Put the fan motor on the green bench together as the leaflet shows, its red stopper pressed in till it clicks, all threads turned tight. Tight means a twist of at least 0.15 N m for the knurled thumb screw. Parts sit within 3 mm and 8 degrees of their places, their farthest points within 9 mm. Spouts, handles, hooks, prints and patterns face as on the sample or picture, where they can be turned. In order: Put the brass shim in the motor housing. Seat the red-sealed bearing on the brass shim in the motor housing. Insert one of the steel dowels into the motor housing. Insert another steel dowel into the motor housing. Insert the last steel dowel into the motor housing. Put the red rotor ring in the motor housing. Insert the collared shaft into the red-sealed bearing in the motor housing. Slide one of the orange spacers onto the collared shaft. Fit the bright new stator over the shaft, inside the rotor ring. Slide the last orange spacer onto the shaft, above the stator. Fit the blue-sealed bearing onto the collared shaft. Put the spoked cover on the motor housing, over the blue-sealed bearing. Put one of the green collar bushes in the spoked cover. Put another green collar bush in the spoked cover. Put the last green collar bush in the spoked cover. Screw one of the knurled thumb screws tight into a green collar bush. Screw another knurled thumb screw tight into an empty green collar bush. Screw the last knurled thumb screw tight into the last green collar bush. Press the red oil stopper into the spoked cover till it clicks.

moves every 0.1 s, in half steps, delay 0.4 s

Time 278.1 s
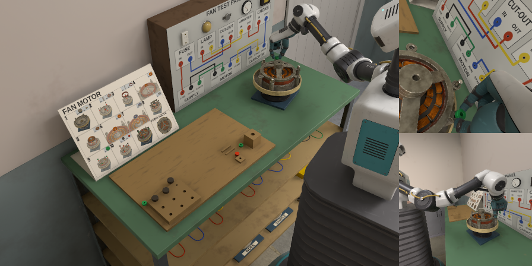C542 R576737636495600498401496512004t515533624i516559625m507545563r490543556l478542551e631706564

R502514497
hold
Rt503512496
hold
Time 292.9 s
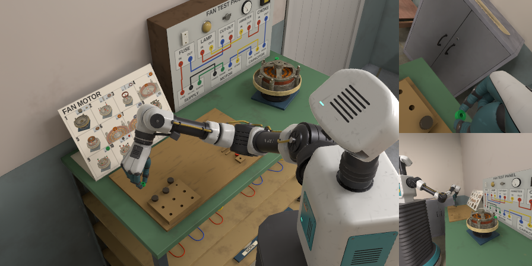C542 R444742464497600496456495411004t515532624i516557625m507545563r490542556l478542551e529718484

R503486499
hold
hold
hold
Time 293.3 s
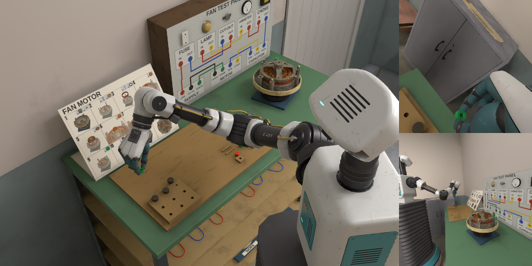C542 R445727464497600495456495410004t515532624i516557625m507545563r490542556l478542551e527711487

hold
R502498497
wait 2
R501496498
hold
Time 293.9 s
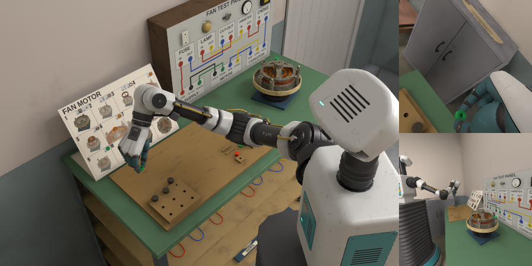C542 R445726464497600495457495410004t515532624i516557625m507545563r490542556l478542551e527711487

hold
B500499499
B498497498
B495494495
B493491492
B491487489
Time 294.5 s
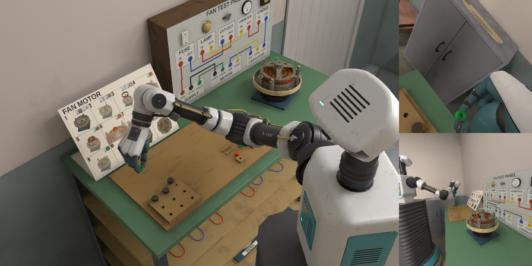C542 R445726464497600495457495410004t515532624i516557625m507545563r490542556l478542551e527711487

B488484487
B486481485
B484478482
B482475479
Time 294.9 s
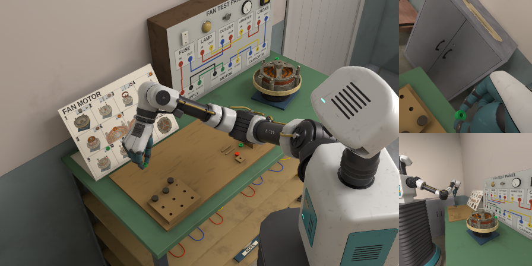C542 R449726470497600496455495411004t515532624i516557625m507545563r490542556l478542551e530711491

B480473477
B479471476
B477469474
B475467472
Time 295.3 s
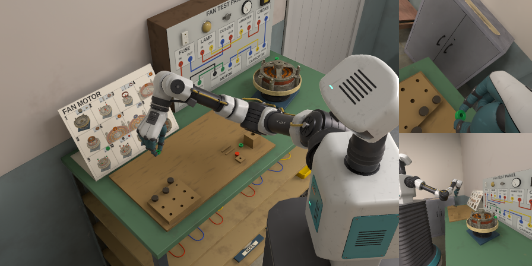C542 R457726482497600496452495413004t515532624i516557625m507545563r490542556l478542551e540711501

B474466471
B474464470
B473463469
B472462468
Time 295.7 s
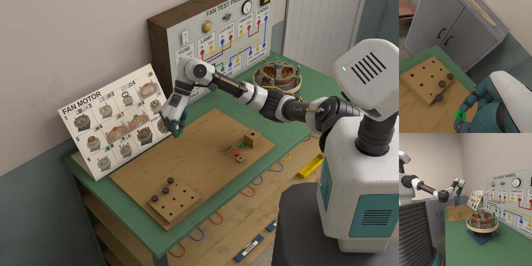C542 R475726506497600496445495417004t515532624i516557625m507545563r490542556l478542551e557711515

B471462468
B471461467
R502496497 B471461467
B471462467
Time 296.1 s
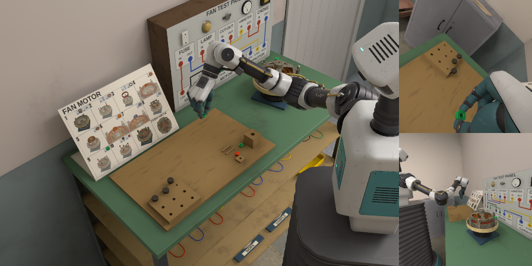C542 R498726530496600496437495422004t515532624i516557625m507545563r490542556l478542551e579711532

B472463469
B473464470
B474465471
B475466471
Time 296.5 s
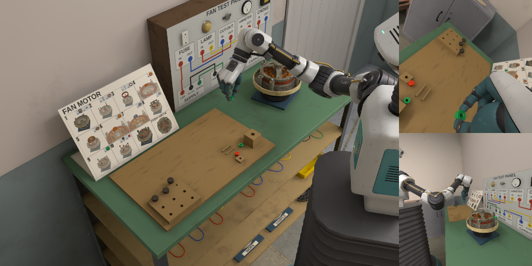C542 R524726554496600497430495429004t515532624i516557625m507545563r490542556l478542551e605711548

B476468473
B477470475
B479471476
B481474478
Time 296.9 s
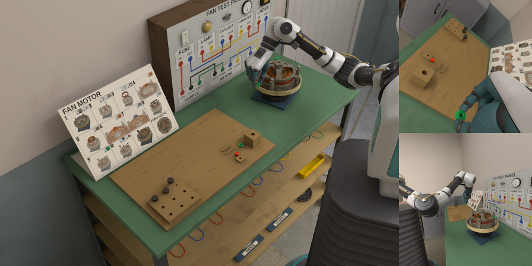C542 R550726574496600497424495435004t515532624i516557625m507545563r490542556l478542551e631711560

B483477480
B485480483
B488482486
B490485488
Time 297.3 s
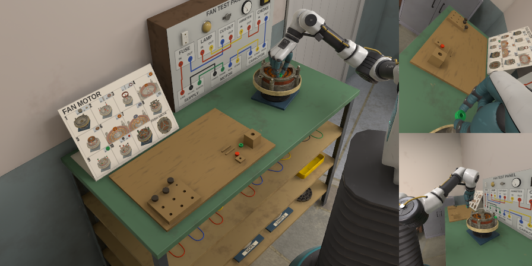C542 R574726588495600497419495441004t515532624i516557625m507545563r490542556l478542551e654711568

B492489490
B494492493
B496495496
hold
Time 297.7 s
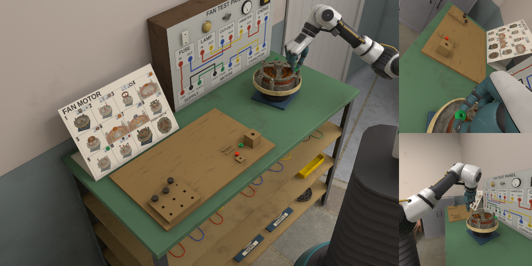C542 R588726596495600498417495445004t515532624i516557625m507545563r490542556l478542551e669711573

hold
hold
hold
hold
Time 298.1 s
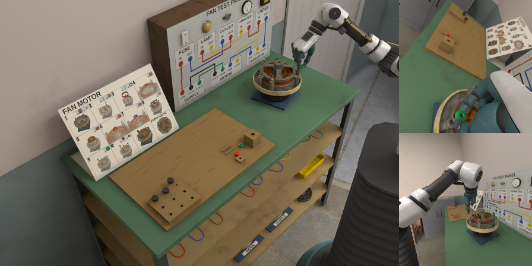C542 R595726599495600498415495447004t515532624i516557625m507545563r490542556l478542551e676711575

hold
hold
hold
R496500500
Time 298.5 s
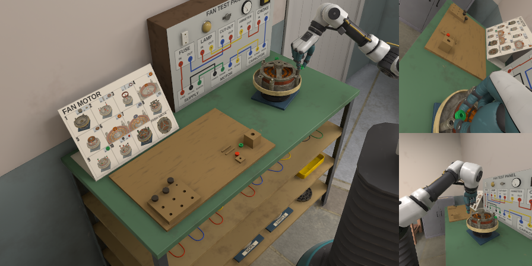C542 R595726599495600498415495447004t515532624i516557625m507545563r490542556l478542551e676711575

R491504504500498500500
R487516506500496500500
R490524505
R493524503
R498516499
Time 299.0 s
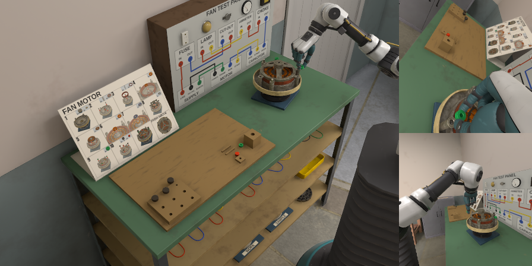C542 R595726599495600498415495447004t515532624i516557625m507545563r490542556l478542551e676711575

hold
R502500497
hold
hold
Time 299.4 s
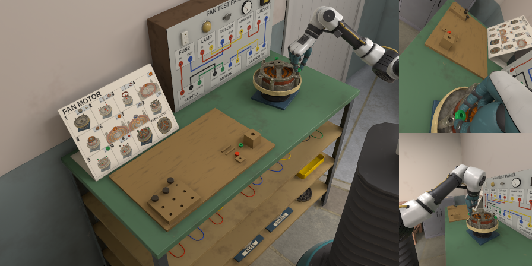C542 R593731601495600497416495445004t515532624i516557625m507545563r490542556l478542551e672714573

R498504499
R498512499499500497500
R499518497
R499516497498498499500
R499512497
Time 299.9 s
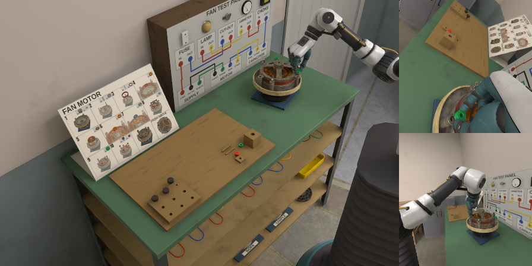C542 R593732601495600497416495445004t515532624i516557625m507545563r490542556l478542551e672715573

R499508497500500500500
R502508497
R502508497
R503510499
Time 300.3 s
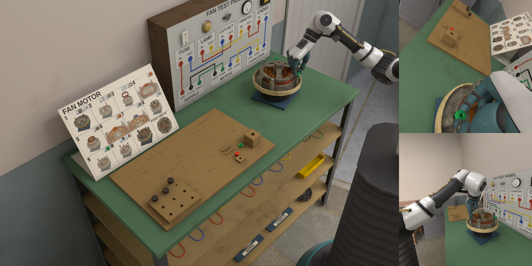C542 R592736601497600497417495445004t515532624i516557625m507545563r490542556l478542551e670716572

R503510499
R503510499
hold
hold
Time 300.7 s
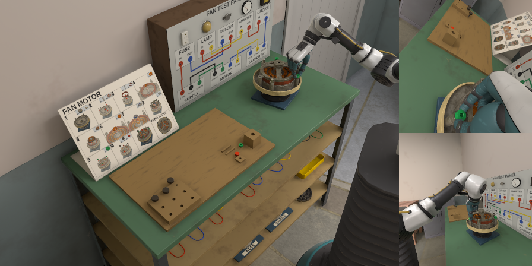C542 R592738601496600496417495445004t515532624i516557625m507545563r490542556l478542551e670717571

R501504498t501516495i503483494r500501499
R499498497t501512497i502487496r500501500
R499498497t500504499i500496499
R499498497t500499500i500501500r500499500
Rt500497500i500503500
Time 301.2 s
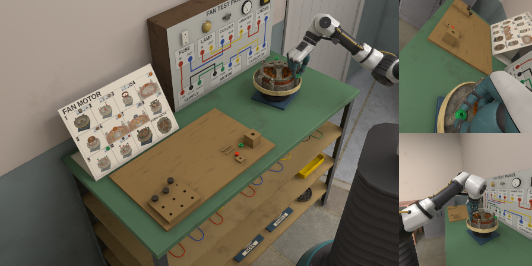C542 R592738601496600497417495445004t515533624i516558625m507545563r490542556l478542551e671717571

Rt500495500i499505500
hold
Rt500498500i499505500m500500501r500500501l500500501
Rt500501500m500499505r500498503l500498504
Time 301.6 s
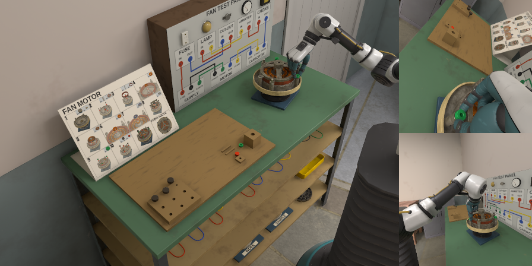C542 R592738601497600496417495445006t515531624i516559626m507545563r490542556l478542551e670717571

Rt500501500m500499504r500499506l500499503
hold
Rm500500502l501500502
R502490497501500498500r500500502
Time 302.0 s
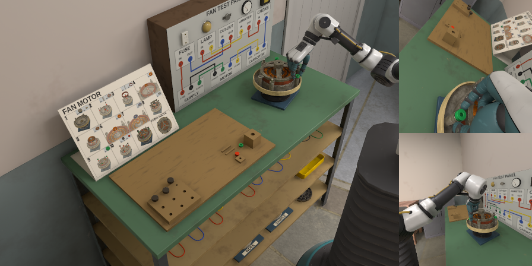C542 R592738601497600496417495445013t515527624i515564626m507545563r490542557l478542551e670717571

R502484497505500496500m500500502
R502480497506500494500m500501503r500500502l500500502
R503480495505500496500t500505500i501494500m499500506r500500503l500499504
R502480497504500498500
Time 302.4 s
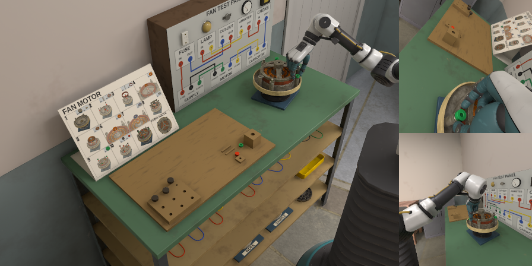C542 R592738601497600496417495445012t515528624i515566626m507544567r490541562l478541554e670717571

R502484497i501493500
R499488497t500504500i501494500m500500501
R499490497t500504500i501494500
R499494497t500504500i501493499
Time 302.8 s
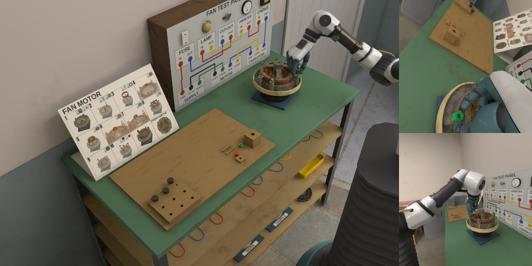C542 R593735601500600500416500445008t515530624i515563626m506544572r490540565l478540558e669717572

R502500497t500504500i500494499
R502502497t500504500
R502502497t500504500
Rt500505500i500499500
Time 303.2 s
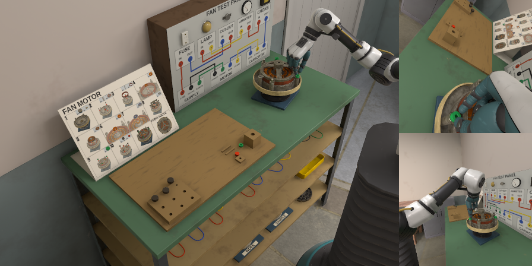C542 R593733601500600500416500445000t515535624i517556626m506543574r490540566l478539560e669716572

R499502497t500501500
R499506497t500506498i501493498m500500499r500500499l501500499
R501512498t501512495i502486495m500500497r500500497l501500497
R504514498
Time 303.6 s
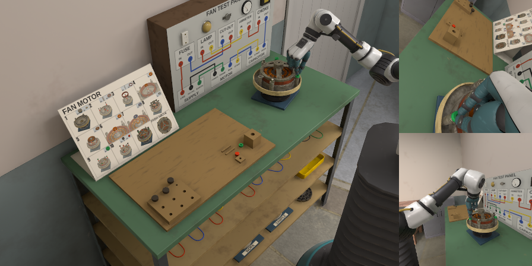C542 R593734601500600500416500445000t515539625i517552625m506543574r490540566l478539560e669716572

R506516499t501509497i502490496m500500497r500500497l501500497
R504522500t501510497i502489496m500500497r500500497l500500498
R506528501t501511496i502487495m500500497l500500498
Rt502512496i503485495m500500497r500500497l500500498
